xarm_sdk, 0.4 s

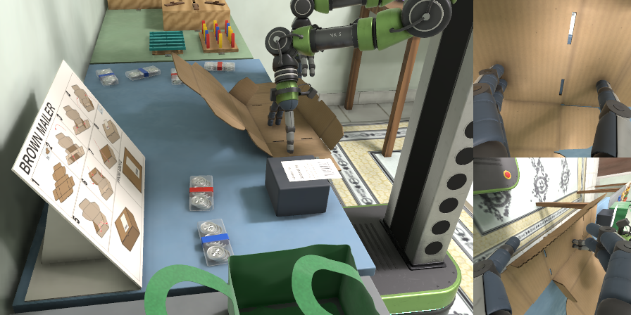R 318 -139 864, 3 76 -65, 2 65 76, 95, tips 0 -57 145, 12 56 146, -12 56 146. L 440 104 816, 2 0 -100, -8 100 0, 126, tips 0 75 145, 12 -74 146, -12 -74 147. Base. Camera 722 1138 1416, -13 -83 -54, -99 14 2
right.set_servo_cartesian([318.1, -139.4, 863.8, 130.7, 0.1, 177.8])
right.set_gripper_position(643)
right.move_thumb(0.0, -56.8, 145.4)
right.move_index(11.5, 55.7, 146.4)
right.move_middle(-11.5, 55.7, 146.4)
left.set_servo_cartesian([440.1, 103.9, 816.1, -179.9, 1.1, -175.7])
left.set_gripper_position(850)
left.move_thumb(0.0, 75.2, 145.5)
left.move_index(11.5, -74.4, 145.9)
left.move_middle(-11.5, -74.2, 146.6)
base.move(0.0, 0.0, 0.0)

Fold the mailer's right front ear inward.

right.set_servo_cartesian([375.9, -121.8, 890.0, 130.7, -0.1, 178.5])
right.move_thumb(0.0, -57.1, 145.4)
right.move_index(11.5, 55.7, 147.0)
right.move_middle(-11.5, 55.7, 147.0)
left.set_servo_cartesian([438.1, 105.0, 807.7, -180.8, 0.9, -176.3])
left.set_gripper_position(791)
left.move_thumb(0.0, 70.3, 147.5)
left.move_index(11.5, -65.4, 149.9)
left.move_middle(-11.5, -70.5, 147.8)
